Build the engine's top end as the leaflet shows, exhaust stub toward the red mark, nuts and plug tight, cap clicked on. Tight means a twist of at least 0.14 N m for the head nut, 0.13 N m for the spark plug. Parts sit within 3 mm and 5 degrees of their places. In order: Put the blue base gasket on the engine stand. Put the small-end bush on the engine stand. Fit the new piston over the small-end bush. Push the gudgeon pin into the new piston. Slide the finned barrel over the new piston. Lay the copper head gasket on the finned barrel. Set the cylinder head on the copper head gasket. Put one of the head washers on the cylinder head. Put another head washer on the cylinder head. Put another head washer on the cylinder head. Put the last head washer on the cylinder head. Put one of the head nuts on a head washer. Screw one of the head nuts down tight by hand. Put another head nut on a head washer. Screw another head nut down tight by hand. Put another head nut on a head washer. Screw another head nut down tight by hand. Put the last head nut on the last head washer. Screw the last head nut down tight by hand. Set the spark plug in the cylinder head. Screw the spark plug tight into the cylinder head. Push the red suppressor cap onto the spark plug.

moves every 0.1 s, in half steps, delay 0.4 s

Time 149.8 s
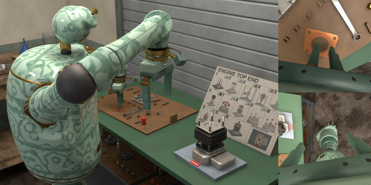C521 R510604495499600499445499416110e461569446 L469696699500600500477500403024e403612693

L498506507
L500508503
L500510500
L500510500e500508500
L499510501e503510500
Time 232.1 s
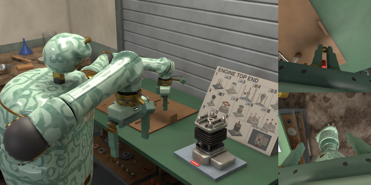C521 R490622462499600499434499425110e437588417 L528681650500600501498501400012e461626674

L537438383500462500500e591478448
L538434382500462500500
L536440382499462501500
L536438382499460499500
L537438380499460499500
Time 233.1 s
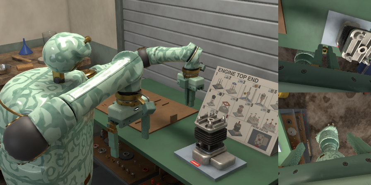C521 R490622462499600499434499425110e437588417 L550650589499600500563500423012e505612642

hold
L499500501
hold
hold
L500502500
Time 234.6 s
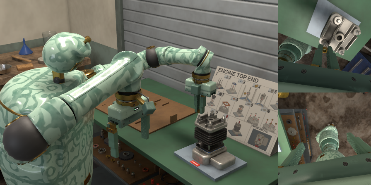C521 R490622462499600500434499425110e437588417 L555651574500600500575500434012e512610630

L497508500
L499508501
L500510500
L500510500
L499508499
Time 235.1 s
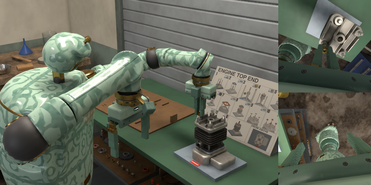C521 R490622462499600500434499425110e437588417 L555654573500600500575500434012e512611630

L497504500
hold
hold
hold
hold
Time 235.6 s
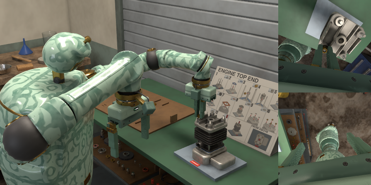C521 R490622462499600500434499425110e437588417 L555655574500600500575500434012e512612630

L500500500499548499500
L500498500499596499500
L500498500500620497500e509534494
L500498500500620497500
L500498500499622499500
L500498500499620499500
L500498500499622499500
L500498500499622499500
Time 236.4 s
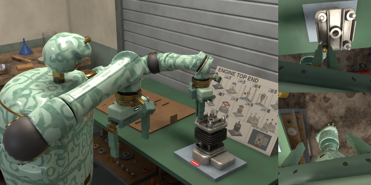C521 R490622462499600500434499425110e437588417 L555655573500600500499500400012e514618630

L500498500499620499500e501512499
L500498500500620497500e501498499
L500498500500620497500e500496500
L499498501500622497500e500498500
L499498501499620499500e499500504
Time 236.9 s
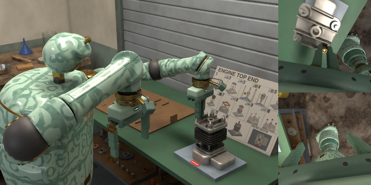C521 R490622462499600500434499425110e437588417 L555656573500600500416500446012e515624628

L499498501499620499500e499500504
L499498501500620497500e500500500
L499498501500622497500e500502500
L499498501500620497500e500498500
L499498501500620500500e500498500
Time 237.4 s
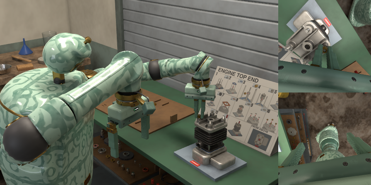C521 R490622462499600500434499425110e437588417 L554656573500600500412500548012e515624629

L499498501499620499500e500500500
L500498503499622499500e499502504
L500498503499620499500e501502499
L500498503500622497500e499500504
L501498501499620499500e499498501
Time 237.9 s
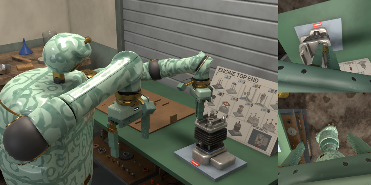C521 R490622462499600500434499425110e437588417 L554656573500600500513500599012e515624629

L501498501499614499500e500498500
L501498501500572500500
L500498500500528500500
hold
hold
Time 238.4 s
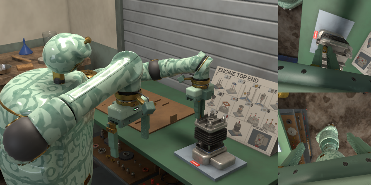C521 R490622462499600499434499425110e437588417 L554656574500600500589500546012e514624629

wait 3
L500498500500452500510
L500498500500404500500
L500498500500380500500
L500498500500378500500
L500498500500380500500
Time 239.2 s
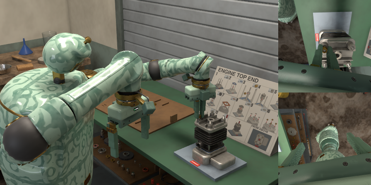C521 R490622462499600500434499425110e437588417 L554656574500600500593500537012e514623629

L500498500501380501500
L497498500501378501500
L497498500500378500500
L499498501500380500500
L500500500500378500500
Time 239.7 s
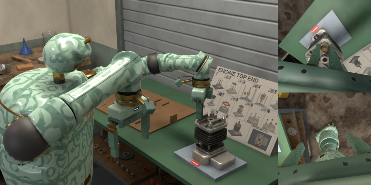C521 R490622462499600499434499425110e437588417 L555656573500600500513500599022e513615630

L500500500500378500500
L499498499500378500500
L499498501499378501500
L499498501499380501500
L499498501500380500500e490460490
